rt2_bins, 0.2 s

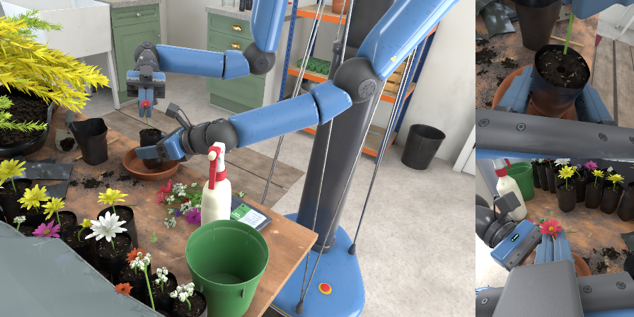R 462 -315 163, 67 68 -30, 73 -68 7, 5. L 462 -312 59, 20 -89 -41, -98 -22 0, 56. Camera 950 281 518, -70 -46 -54, -58 81 7

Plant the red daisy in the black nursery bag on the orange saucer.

0 124 130 125 123 114 147 237 128 128 128 128 128 128 105
